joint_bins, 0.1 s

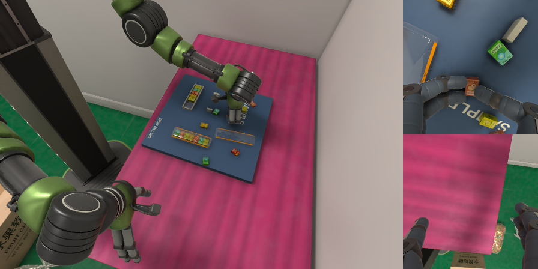R joints -5 31 68 39 -109 66, 646 -95 149, 15 7 -99, 58 -81 3, 126, tips 0 -75 146, 12 74 147, -12 74 147. L joints 14 30 50 -33 -102 -57, 569 402 25, 0 0 -100, -73 68 0, 9, tips 0 13 128, 12 -13 130, -12 -13 130. Torso joints 837. Base. Camera 833 -123 716, -35 46 -82, 76 65 4

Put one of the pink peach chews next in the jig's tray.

128 128 128 128 128 128 255 128 128 128 128 128 128 128 128 128 128 126 133 128 125 126 0 128 128 128 128 128 128 128 128 128 128 128 128 128
